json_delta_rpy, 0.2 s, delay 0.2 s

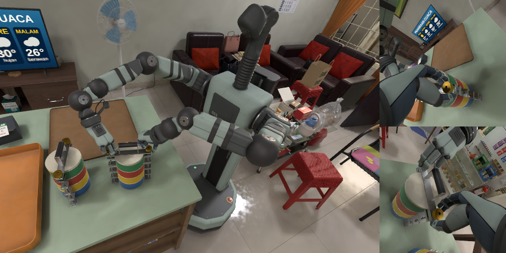R 603 -161 215, -1 -1 -100, -9 100 -1, 30, tips 13 18 104, 20 61 105, 6 60 105, -9 34 54. L 477 -81 215, 0 0 -100, -26 97 0, 29, tips 12 -18 104, 20 -60 105, 6 -61 105, -8 -34 54. Base. Camera 775 330 810, -59 -45 -67, -71 69 15

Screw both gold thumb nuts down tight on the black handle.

{"right": {"position": {"x": 0.0, "y": 1.3, "z": 0.1}, "rotation": {"roll": 0.0, "pitch": 0.1, "yaw": 0.1}, "grip": 0.24, "index": {"index_x": 0.0, "index_y": -1.3, "index_z": 0.0}}, "left": {"grip": 0.29, "thumb": {"thumb_x": 0.1, "thumb_y": 2.6, "thumb_z": 0.0}, "index": {"index_x": 0.0, "index_y": -3.8, "index_z": 0.0}, "middle": {"middle_x": 0.0, "middle_y": -2.0, "middle_z": 0.0}}}
